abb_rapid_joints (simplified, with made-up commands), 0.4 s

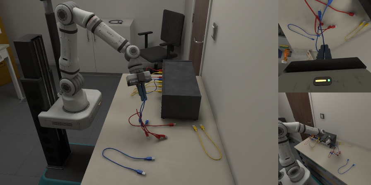R joints 11 2 121 -50 39 -97, 515 -200 196, 32 -56 -76, 86 51 -1, 2. Torso joints 370. Base. Camera 629 -1067 745, -13 85 -51, 99 15 -1
MoveAbsJ [11.3,2.4,120.6,-49.9,39.2,-97.3], v10, fine, tool0;
g_MoveTo 2.5;
Set_torso [369.9];
Set_base [0.0,0.0,0.0];

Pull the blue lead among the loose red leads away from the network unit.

MoveAbsJ [11.6,0.5,119.2,-47.0,40.8,-101.2], v50, fine, tool0;
g_MoveTo 0.5;
